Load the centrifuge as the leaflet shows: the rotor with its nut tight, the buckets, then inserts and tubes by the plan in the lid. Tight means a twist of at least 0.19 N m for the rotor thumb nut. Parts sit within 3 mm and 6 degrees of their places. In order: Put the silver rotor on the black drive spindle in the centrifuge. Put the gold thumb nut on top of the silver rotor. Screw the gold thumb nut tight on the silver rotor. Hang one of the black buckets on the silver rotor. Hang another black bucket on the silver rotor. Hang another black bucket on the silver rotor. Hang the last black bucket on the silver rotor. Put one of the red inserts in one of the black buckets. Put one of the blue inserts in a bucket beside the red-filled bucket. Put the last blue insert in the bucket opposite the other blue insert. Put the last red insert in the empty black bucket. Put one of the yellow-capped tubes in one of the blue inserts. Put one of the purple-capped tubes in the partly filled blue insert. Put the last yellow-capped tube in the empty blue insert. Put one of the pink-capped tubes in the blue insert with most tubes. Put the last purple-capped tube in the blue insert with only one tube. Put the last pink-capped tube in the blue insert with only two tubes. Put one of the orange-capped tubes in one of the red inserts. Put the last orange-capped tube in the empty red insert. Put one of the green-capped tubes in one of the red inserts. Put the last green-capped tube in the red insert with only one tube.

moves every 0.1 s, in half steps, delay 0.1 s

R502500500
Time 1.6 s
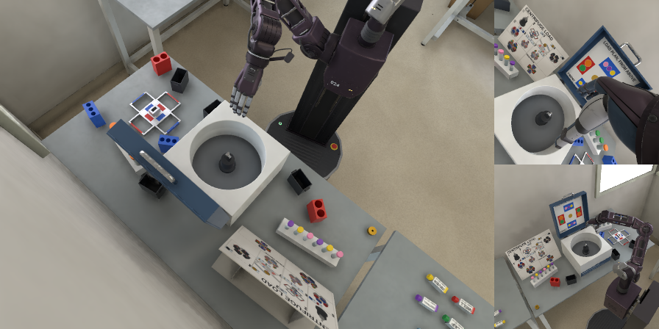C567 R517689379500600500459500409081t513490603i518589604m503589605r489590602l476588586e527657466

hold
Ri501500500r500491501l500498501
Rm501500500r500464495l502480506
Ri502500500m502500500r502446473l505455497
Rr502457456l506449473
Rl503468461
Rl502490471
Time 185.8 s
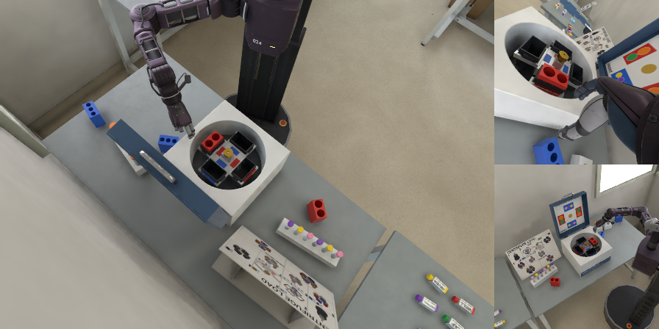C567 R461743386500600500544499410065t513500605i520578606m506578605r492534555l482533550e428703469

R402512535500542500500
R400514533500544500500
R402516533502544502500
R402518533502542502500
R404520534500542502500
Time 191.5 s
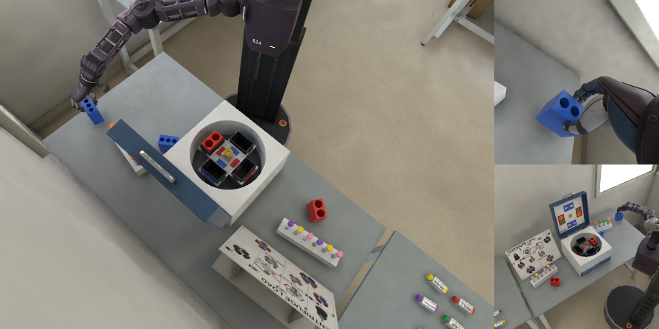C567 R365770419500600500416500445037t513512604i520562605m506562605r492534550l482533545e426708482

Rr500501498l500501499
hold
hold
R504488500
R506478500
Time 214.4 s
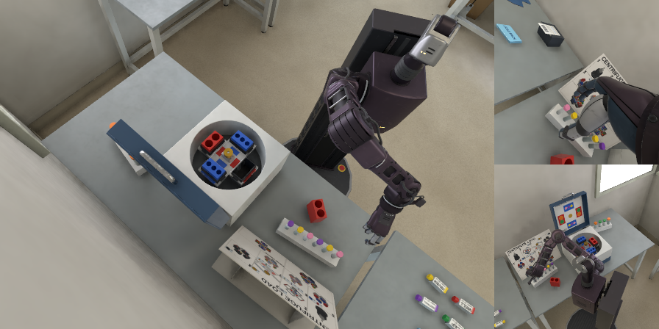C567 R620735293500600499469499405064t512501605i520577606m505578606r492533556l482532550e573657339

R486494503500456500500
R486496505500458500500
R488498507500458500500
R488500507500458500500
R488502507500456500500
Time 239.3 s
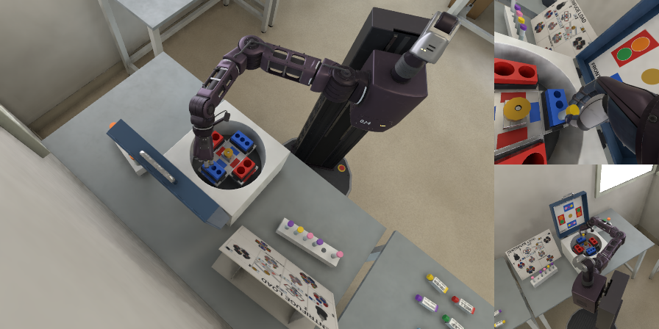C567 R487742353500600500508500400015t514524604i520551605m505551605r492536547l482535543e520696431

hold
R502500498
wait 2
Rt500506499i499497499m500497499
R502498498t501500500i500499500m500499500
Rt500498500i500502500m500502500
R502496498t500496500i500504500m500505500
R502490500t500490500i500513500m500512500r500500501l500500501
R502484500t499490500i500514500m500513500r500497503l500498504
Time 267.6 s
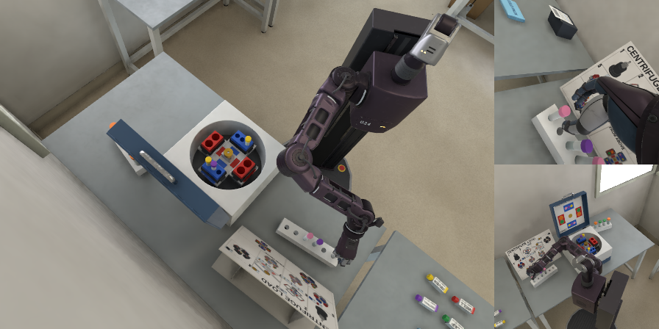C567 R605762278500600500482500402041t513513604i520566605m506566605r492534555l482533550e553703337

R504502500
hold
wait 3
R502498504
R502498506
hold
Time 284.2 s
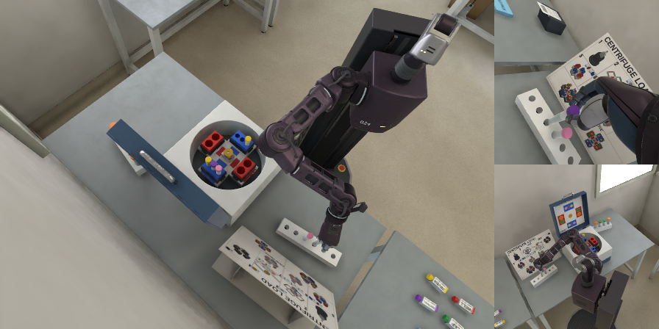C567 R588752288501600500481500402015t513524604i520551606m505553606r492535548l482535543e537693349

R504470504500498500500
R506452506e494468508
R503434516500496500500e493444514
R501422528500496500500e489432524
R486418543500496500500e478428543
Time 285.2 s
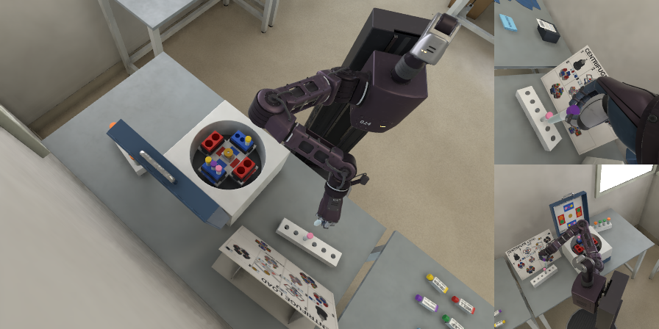C567 R577726305501600500486500401015t513524605i520551605m505552605r492536547l482535543e524676372

R410472580502504502500
R410476578502506502500
R408480578502506500500
R408484578502506500500
R419488570502506500500
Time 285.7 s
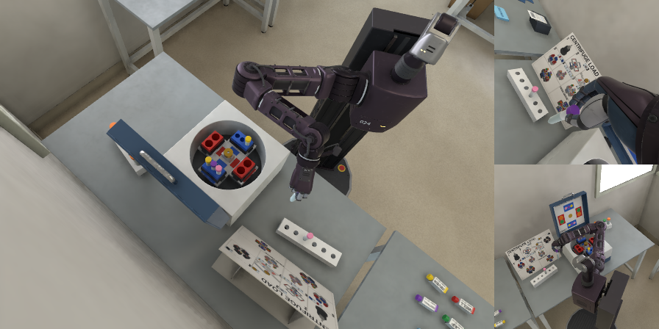C567 R555720324501600500483500402014t513525605i520551605m505552605r492536547l482535543e515687402

R435492559502506502500
R450494546502506500500
R454494542502506500500
R444494549502508500500t500509498i499496499m500496499
R429496567502510502500
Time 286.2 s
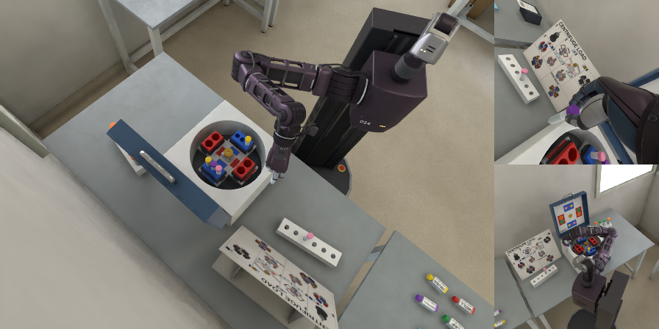C567 R540718337502600501478501402014t513525605i520551605m505552605r492536547l482535543e517697419

R420496582502514502500
R420496590500516500500m500495498e543488614
R428498593500518500500t500510497i499494498m500494497e552472619
R433502597502520500500t500508498i499495499m500495498
R450504594502520502500t500510497i499495498m500495498e569460599
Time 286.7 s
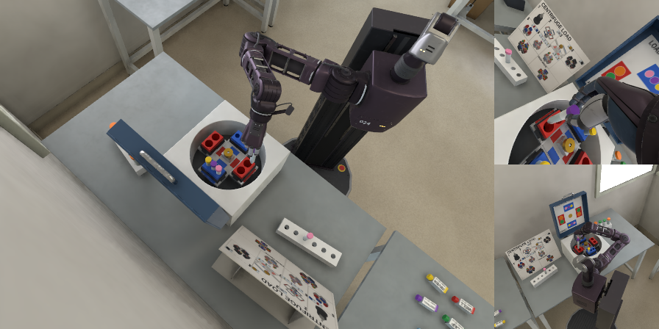C567 R521717358502600501466501406015t513524605i520551606m505552605r492536547l482535543e527695445

R466510588502522500500t500509497e574446590
R488510576502520502500e571452575
R505512560502518500500t501509498
R514512539500512500500i500496499
R513512523500508500500
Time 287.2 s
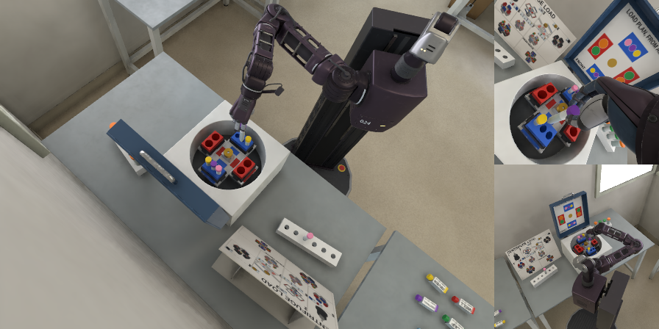C567 R516719377501600501451502413015t512524604i520551605m505552605r492536547l482535543e542688462

R510508510
R506502502502502500500
hold
hold
hold
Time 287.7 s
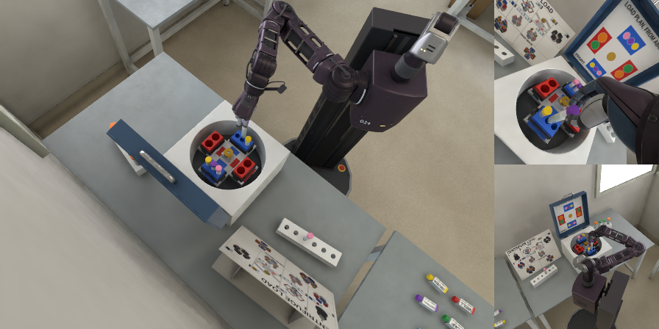C567 R517721379501600502449502414015t513524605i521551605m505552606r492536547l482535543e544688463

hold
hold
R500500494
hold
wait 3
R504502496498500502500
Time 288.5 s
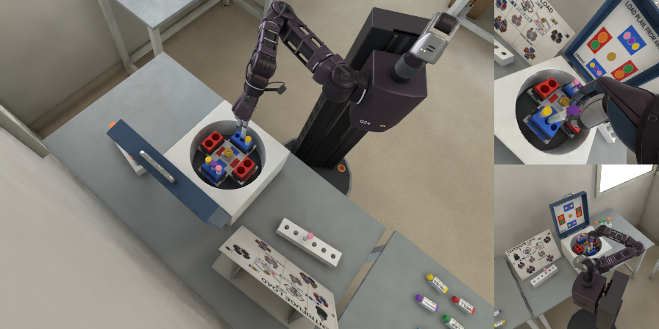C567 R517721379501600502449502414015t513524605i521551605m505552606r492536547l482535543e544688463

R504504494498500504500
R504508494
R502512496
R502516498
R502518498
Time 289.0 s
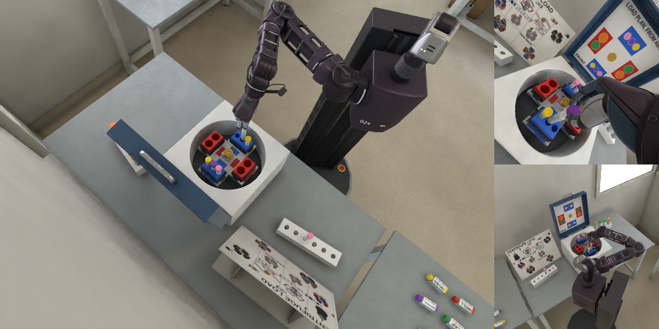C567 R518723378500600501449500414015t513524605i521551605m505552606r492536547l482535543e544689463

R502522498
R502528498
R500546498
R500562496
R500566496e498520500
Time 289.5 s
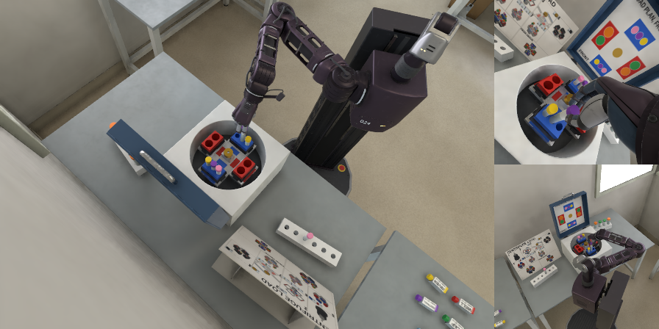C567 R517733379500600501449501414015t513524605i521551605m505552606r492536547l482535543e544690464

R502556496t502511497i498495499e498520500
R502540498t502512497m500494498e498516498
R502524498i499494498e498510498
R500512498t501509498i499496498m500495498
R502508498
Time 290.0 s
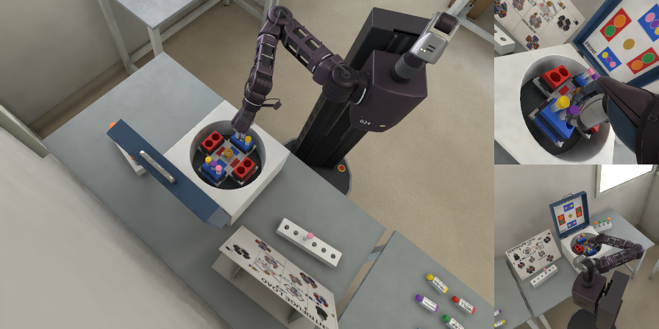C567 R517742378500600501449500414015t513524605i520551605m506552606r492536547l482535543e544694464

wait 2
Rt501511497i499495499
Rt501512497m499494498
Rt501513496i499494498
R500500498t501506499i500497499m500497499
Rt500499500i500500499m501500500
R500498498t500497500i500502500m501502500
Rt500496500i500505500m500504500
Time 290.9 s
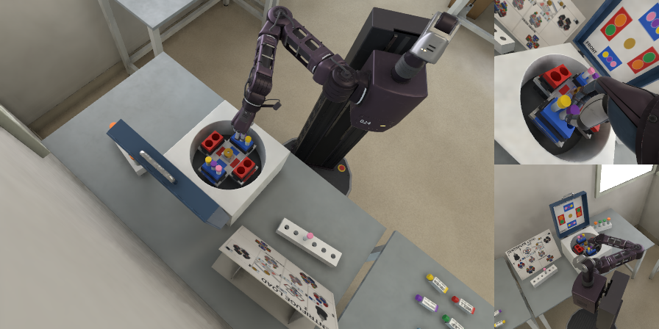C567 R517742378500600501449500414017t513523605i520552605m505553606r492536547l482535543e544694464

R502494498t500490499i500512500m500511499r500500501l500500501
R502490498t500490500i500513500m500512500r500499504l501498502
R504482496t500493500i500509500r500499503l500498504
R504474492r500499505l500499503
R509468478500496500500m500501500l500500502
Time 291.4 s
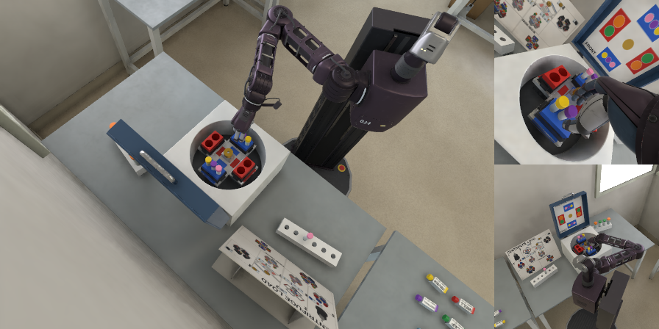C567 R517740378500600501449500414040t513513605i520565605m506566606r492535550l482533546e544693463

R516472461500492500500r499500503l500500501
R527480439500488500500t499501500l500500501
R538490420500484500500r500500502l500500501e439504439
R549498404500482500500l500500501e428508420
R555506398500482500500l500500501e426506404
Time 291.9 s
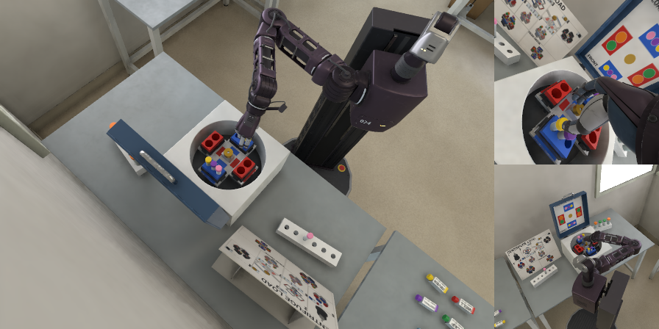C567 R523735366500600501456501410040t512513605i520566605m506566606r492535554l482533548e532692452

R559514397500484500500r500499501l500500501e429508393
R563522401500484500500l501500502
R565526405498486500500
R568530407498488500500
R570532409500490500500
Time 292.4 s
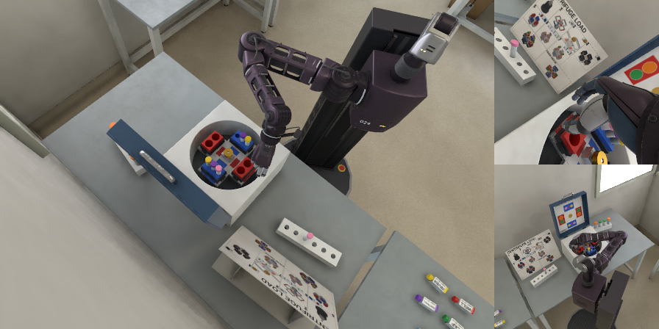C567 R537739342500600501469501405040t512513605i520566605m506566606r492534556l482533550e518694424

R572534409500490500500
R572536413500492500500
R576536416498494500500
R576536417498494500500
R578536418498494500500
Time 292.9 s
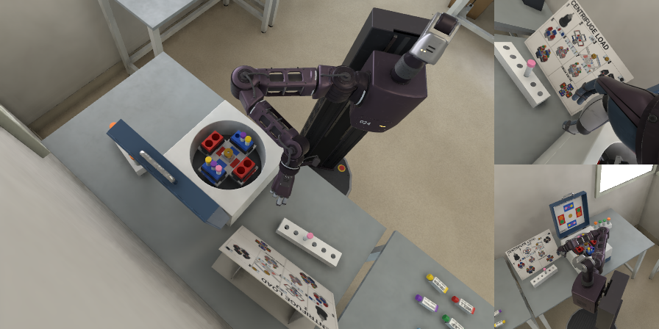C567 R555748321500600501475501403040t512513605i520566605m506566606r492534556l482533550e516699391

R576536419498494500500e531524385
R576536423e539522392
R570532427498496500500e543518404
R563530437498494500500e542522422
R550526448
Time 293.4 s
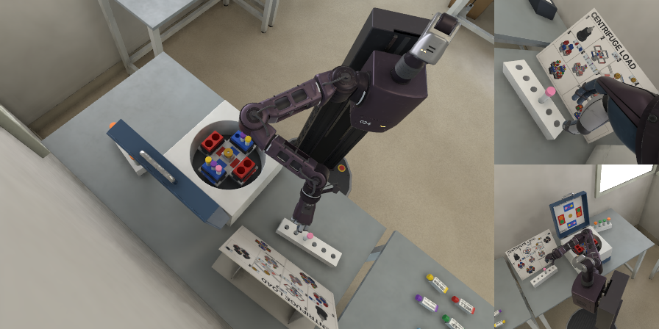C567 R572757301500600500479501402040t512513605i520566605m506566606r492534556l482533550e525705365

R540524460500496500500
R527522471
R517518485
R508512494
hold
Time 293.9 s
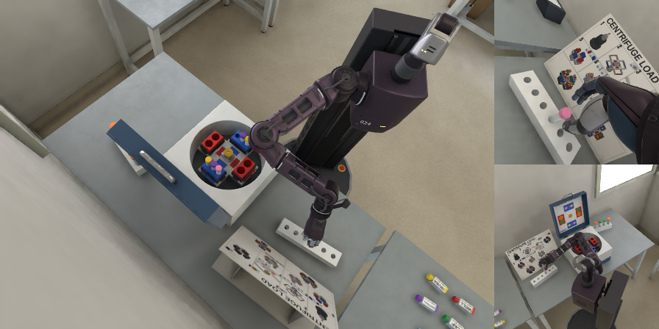C567 R580762294500600501481501402040t512513605i520566605m506566606r492534556l482533550e531708358

hold
hold
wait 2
R502498504
hold
hold
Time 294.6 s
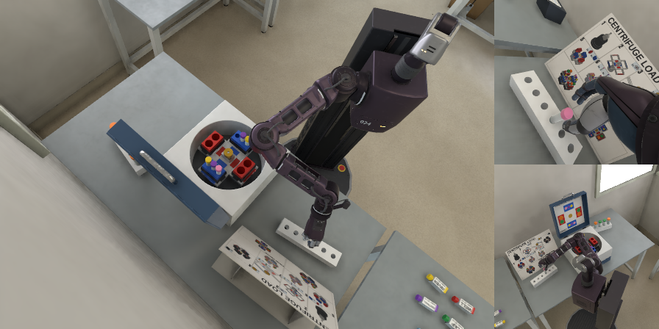C567 R580763294500600500481500402040t512513605i520566605m506566606r492534556l482533550e531709358

hold
R502514502t500505500i500495500m500494500
R502528502498500502500
R502530502t500505500i500495500m500494500
R502520500t500505500i500495500m500494500
Rt500505500i500495500m500494500
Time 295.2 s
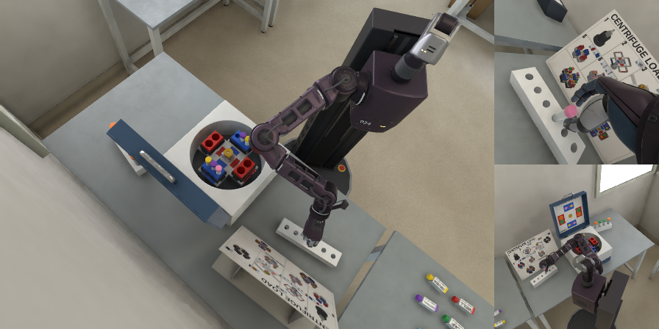C567 R580767294499600500481500402029t512518605i520560605m506560606r492534556l482533550e531711359

Rt500505500i500495500m500494500
Rt500505500i500495500m500494500
Rt500505500i500495500m500494500
Rt500501500i500495500m500499500
Rt500500499i500495500
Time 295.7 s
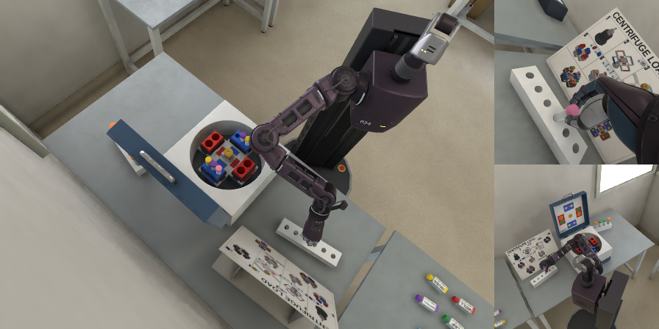C567 R580768294499600500481499402017t513523605i520553605m506552606r492534556l482533550e531711359

Rt500506498i500499499m500496498
Rt501512497i499498499m499494498r500500498l500500499
R502496502t501511498i499499499l500500498
R502490502t501510498i499497499r500500497
R502478500t501510498i499495499m500494498l500500498
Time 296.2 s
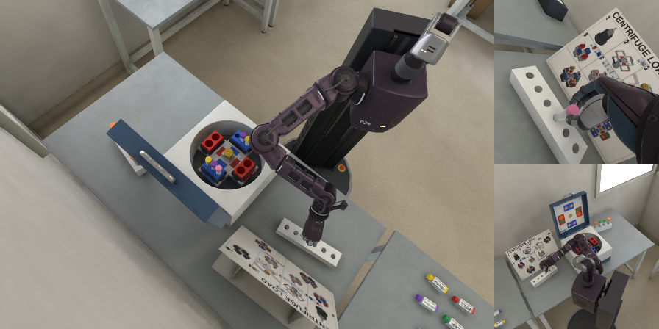C567 R580768294499600500481500402015t513524605i520553605m505552606r492534554l482533549e531711359

R502468500r500500498l501500498
R502458500r500500498
R502452502r500500498l500500498e494472500
R504450502r500500498l500500498e494462498
R504454500e494452496
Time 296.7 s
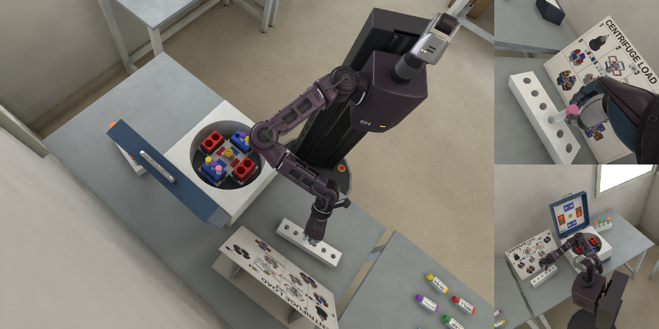C567 R580759294499600499481499402015t513524605i520552606m505551606r492533551l482533546e530706358

R502466500t500510497r500500498l500501498e498462496
R502476500e498470498
R502486502
Rr500501499l500501499
hold
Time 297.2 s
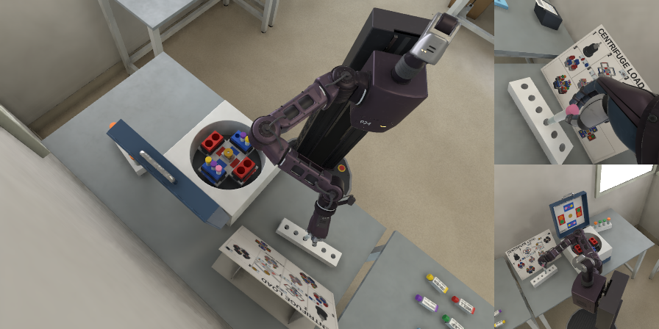C567 R580753294499600500481499402015t513524605i520552606m505552606r492533549l482534544e530699358

hold
R502490502
R500480504m500494497r499501499e496480504
R493462512e487464513
R483450523500498500500
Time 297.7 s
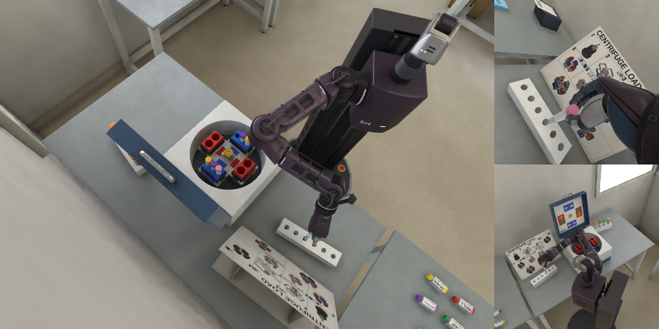C567 R579749295499600500481499402015t512524605i520552606m505551606r491535548l482535543e529696358

R466436540e469446553
R451432556500500500500e460450574
R437432567t500511497i499495498r500501499e455462596
R427436571502504500500t500513497m500493498
R420444574502504500500t500514496i499494498m500493497
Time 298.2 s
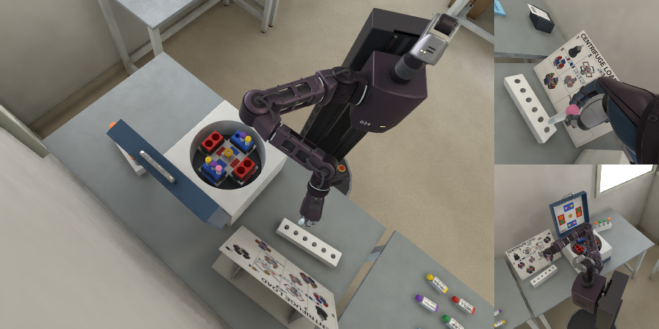C567 R566734308500600499481499402015t512524605i520552605m505551606r491536547l482535543e520687377

R418448574502506500500
R416454574502506500500t501513496
R414456576502508500500
R412460576500508500500
R412464578500510500500
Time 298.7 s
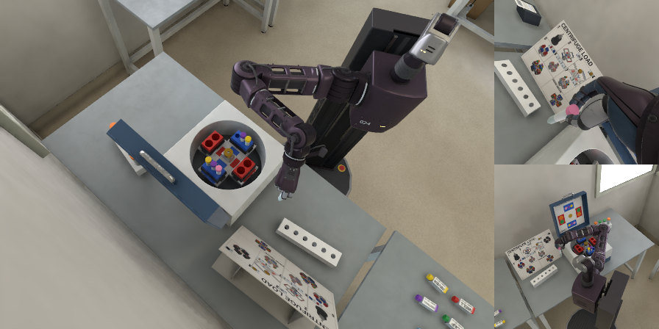C567 R545722326500600499476499403015t512524605i520552605m506551606r491536547l482535543e515691405

R414468580502510500500
R416472584502512500500
R416474586502514502500e523520597
R418478588502516502500
R424484592502520500500
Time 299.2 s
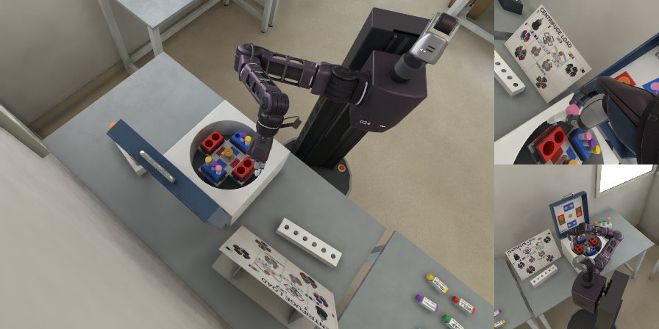C567 R524716346500600499466500406015t512524605i520552605m506551606r491536547l482535543e520698429

R431490597500522500500e547482604
R439498603500526500500
R451504608502526502500
R471512601500528500500
R488518588502526500500e582442588
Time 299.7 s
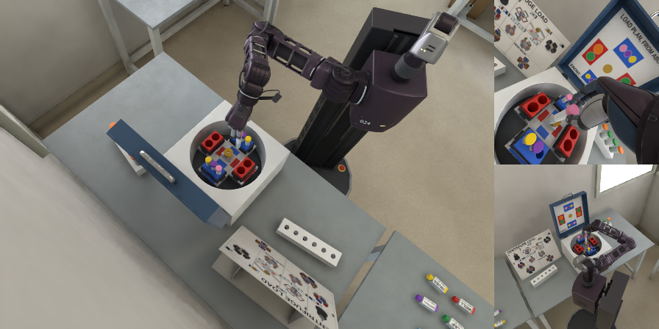C567 R511716371501600499447499415015t512524605i520552605m506551606r491536547l482535543e533697453

R505520566502522500500
R514520551502518500500
R515518531500512500500
R507516518
R506508506500502500500
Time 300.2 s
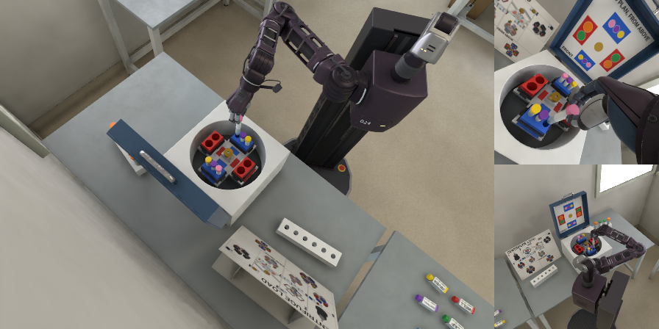C567 R512720383500600499436500423015t512524605i520552605m506551606r491536547l482535543e546690465

hold
hold
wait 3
R502500496
R502500494
hold
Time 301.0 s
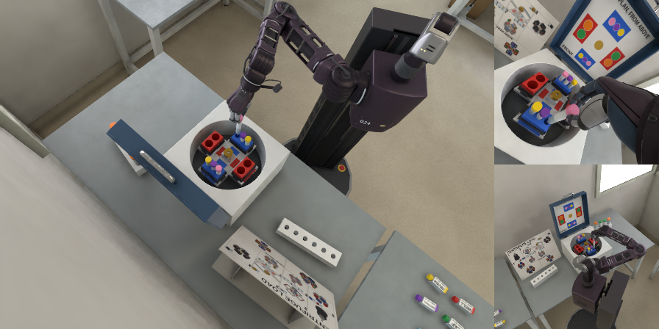C567 R513721383501600499436500423015t512524605i520552605m506551606r491536547l482535543e546690465

Rt502513497m499492497
hold
hold
R502502496
R500504496
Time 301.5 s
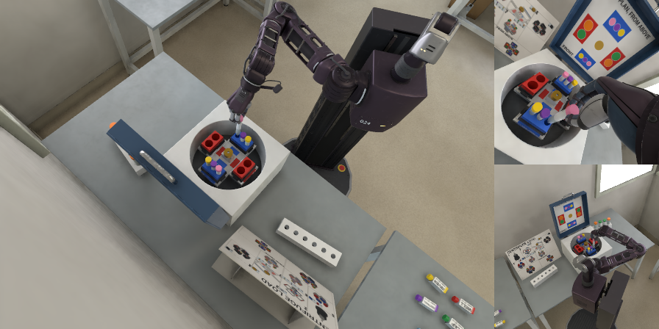C567 R513721383501600499436500423015t513524605i520552605m505551606r491536547l482535543e546690465

R500508496
R502512498
R502516498
R502518498
R502522498
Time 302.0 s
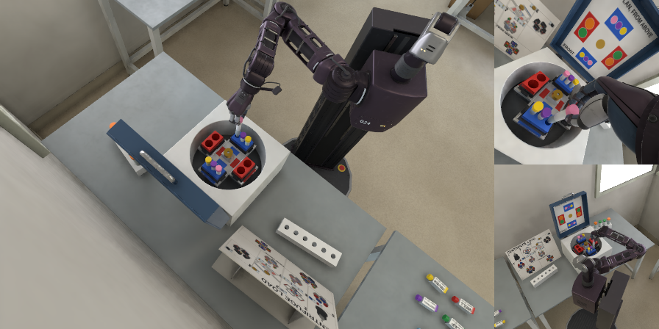C567 R512724383501600499436500423015t513524605i520552605m505551606r491536547l482535543e546691465

R502528498
R502546496
R500562496e500524502
R500566496
R502558498
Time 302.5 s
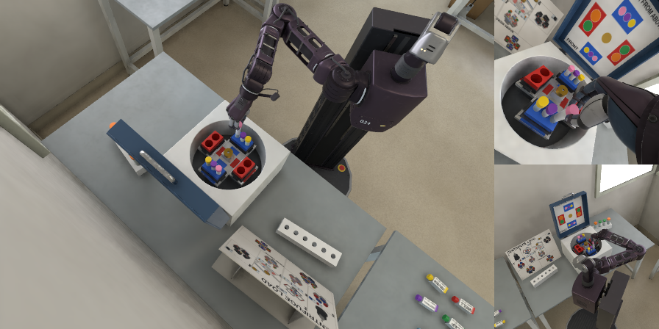C567 R512734383501600499436500423015t513524605i520552605m505551606r491536547l482535543e547695466

R502540498t500513496
R502524498
R502512498
R502506496
hold
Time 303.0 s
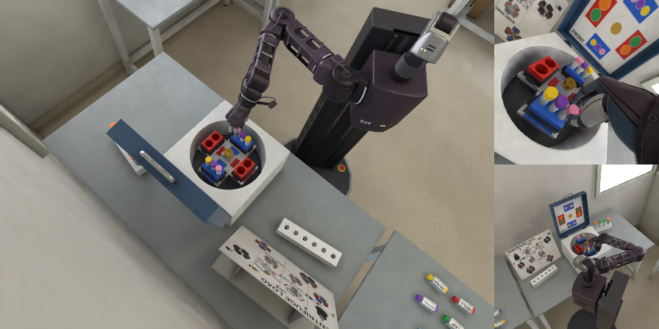C567 R512742383501600499436500423014t513524605i520552605m505551606r491536547l482535543e547696466

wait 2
R500500498t500507498i500497499m500496498
Rt501500500i500499500m500499500
R500498498t500498500i500502500m500502500
R502496498t500496500i500505500m500504500
R502492498t500492500i500510500m500512500r500500501l500500501
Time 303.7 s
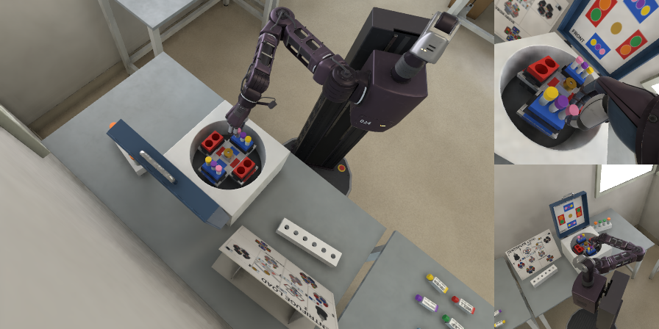C567 R512742383501600499436500423019t513522605i520554605m505553606r491536547l482535543e547696466

R502484498t500493500r500497503l500499503
R502468498t500497500i500505500m500507500r500498505
R502452498m500501500r500499503l501498504e498490500
R502446498r500500502l500500503
R502448496r500500502
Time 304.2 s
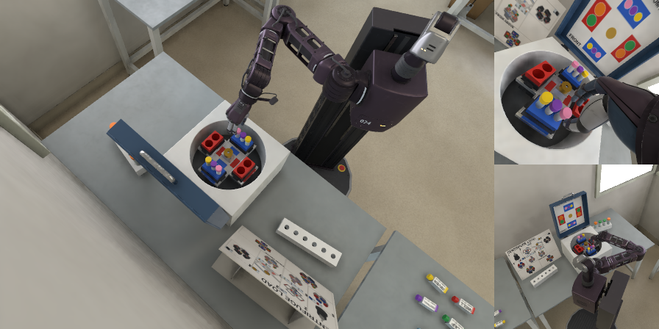C567 R512734383500600499436499423033t513516605i520562605m505562606r491534551l482533547e547694466

R502464496m500500499l500500501
R502476496r500500502l500500501
R500488498r500500502
hold
Rr500500502l501500501
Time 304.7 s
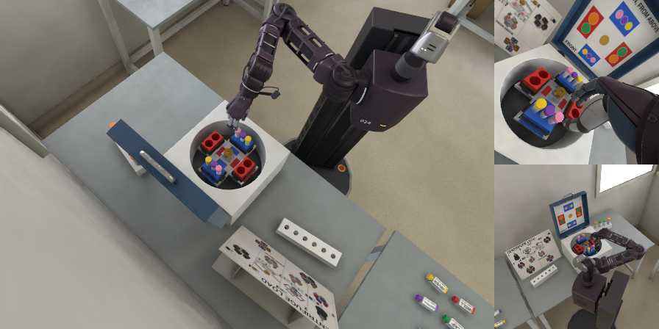C567 R512728383501600499436500423033t513516605i520562605m505562605r491533555l482534549e546692465

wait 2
Rl500499500 B499498499
B497492498
Rl500499500 B495484495
B492475492
B488466490
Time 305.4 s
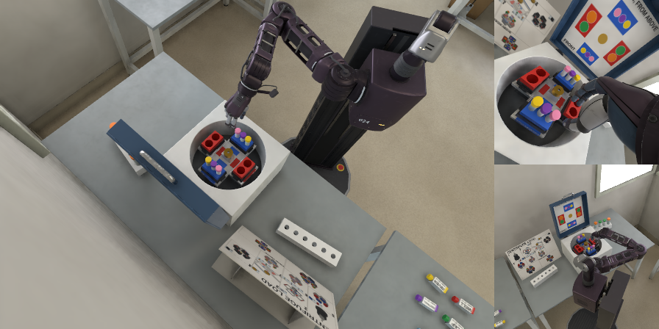C567 R508728386500600499435500424033t513516605i520562605m505562605r491533556l482533550e542692470

B485459488
B483452486
B482448484
B481444483
B479441482
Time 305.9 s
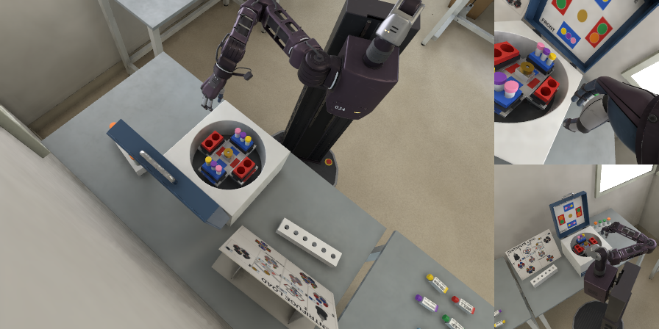C567 R485728405500600499432500427033t513516605i520562605m505562605r491533556l482533550e522692488

B479440482
B479440482
B480442482
B480445483
B482449485
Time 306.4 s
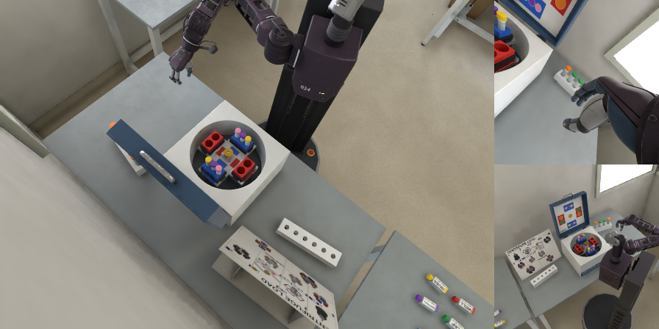C567 R457728432500600499427500432033t513516605i520562605m505562605r491533556l482533550e499692512

B484455486
B487461488
B489468490
B492476493
B495485495
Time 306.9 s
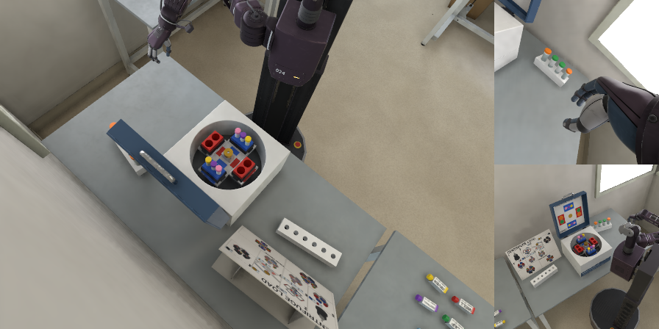C567 R438728452500600499424500435033t513516605i520562605m505562605r491533556l482533550e486692528

B498494498
hold
hold
hold
R498502500500502500500
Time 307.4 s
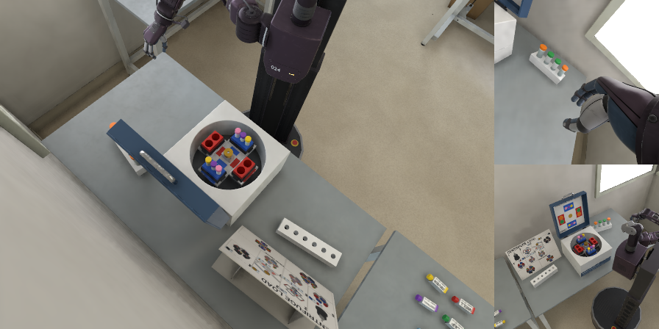C567 R437728454500600499424500435033t513516605i520562605m505562605r491533556l482533550e485692529

hold
hold
hold
R499500488t500490500i500510500m500510500
R497502478500498500500
